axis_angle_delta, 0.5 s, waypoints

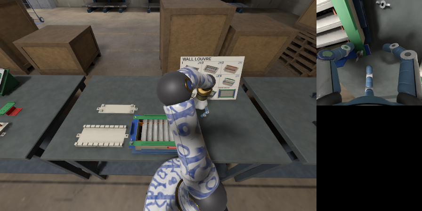R 481 -82 935, -1 0 -100, 71 -71 -1, 75, tips 0 -48 147, 38 22 147, -38 22 146. Base. Head 0 49. Camera 17 151 1544, 66 0 -75, 0 -100 0

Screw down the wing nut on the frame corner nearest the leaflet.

position: 2.1 -3.5 0.7; rotation: 0.17 -0.85 -0.50 0.4; gripper: 7.2; thumb: 0.0 0.5 0.0; index: 0.0 0.0 0.0; middle: 0.0 0.0 0.0
base: 0.0 0.0 0.0
